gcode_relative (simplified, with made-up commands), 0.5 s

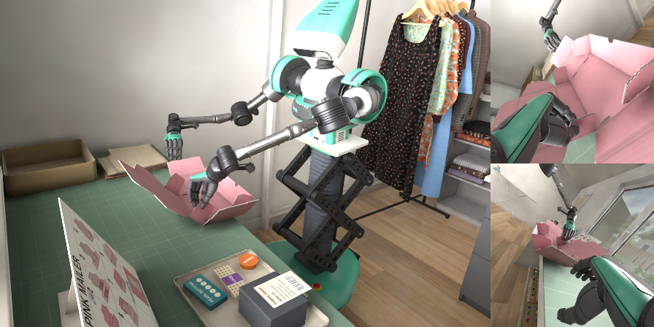R 545 -312 824, 20 48 -85, 32 79 52, 70, tips 15 5 125, 21 90 126, 4 89 125, -13 90 122, -28 92 108. L 643 113 838, 27 -1 -96, 5 100 0, 0, tips 14 -40 124, 21 -52 126, 3 -51 125, -13 -47 122, -28 -49 109. Base. Camera 1115 1079 1440, -51 -77 -39, -84 54 3

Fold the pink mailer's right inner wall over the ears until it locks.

T1 G91 G1 X0.5 Y45.0 Z21.2 A-1.4 B0.8 C1.6 S84.1
T1 M100 (thumb) 0.0 -2.3 0.0
T1 M100 (index) 0.0 1.6 0.1
T1 M100 (middle) 0.0 2.0 0.0
T1 M100 (ring) 0.0 2.0 0.0
T1 M100 (little) -0.2 2.0 -1.2
T2 G91 G1 X0.0 Y0.0 Z0.0 A0.0 B0.0 C0.0 S0.1
